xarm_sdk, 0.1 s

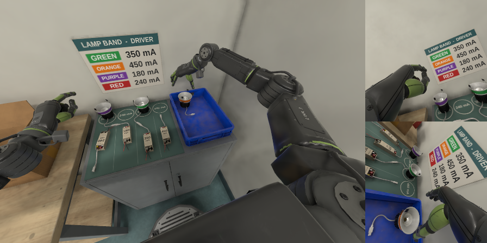R 660 -228 1076, 25 -9 -97, 53 85 6, 96, tips 15 -10 124, 21 103 125, 4 103 126, -12 104 122, -28 103 103. L 549 238 1127, 70 -28 -65, -70 -9 -71, 0, tips 33 -78 95, 29 -110 122, 5 -40 64, -10 -38 59, -22 -37 54. Base. Head -20 48. Camera 98 -26 1445, 63 -22 -75, -34 -94 0
right.set_servo_cartesian([659.9, -228.5, 1076.1, 176.5, 14.7, 147.2])
right.set_gripper_position(850)
right.move_thumb(15.1, -9.7, 123.7)
right.move_index(21.0, 103.3, 125.0)
right.move_middle(3.7, 103.1, 125.5)
right.move_ring(-12.3, 103.8, 121.5)
right.move_little(-27.8, 102.8, 103.1)
left.set_servo_cartesian([549.1, 237.7, 1127.1, -132.4, -15.3, -98.5])
left.set_gripper_position(0)
left.move_thumb(32.5, -78.0, 94.7)
left.move_index(28.7, -109.6, 121.5)
left.move_middle(5.4, -39.9, 63.8)
left.move_ring(-10.2, -37.6, 59.0)
left.move_little(-22.1, -37.4, 54.3)
base.move(0.0, 0.0, 0.0)
head.move(-19.6, 48.2)

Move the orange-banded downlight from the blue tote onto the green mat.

right.set_servo_cartesian([662.9, -238.2, 1071.3, 178.7, 18.3, 153.7])
right.move_thumb(15.1, -9.9, 124.2)
right.move_index(21.1, 103.8, 125.2)
right.move_middle(3.8, 103.3, 125.5)
right.move_ring(-12.3, 104.0, 121.5)
right.move_little(-27.8, 102.5, 103.7)
left.set_servo_cartesian([549.0, 237.8, 1127.1, -132.5, -15.3, -98.4])
left.move_thumb(33.0, -78.0, 95.4)
left.move_index(28.5, -109.4, 121.5)
left.move_little(-21.9, -37.4, 54.1)
base.move(0.1, 0.1, 0.0)
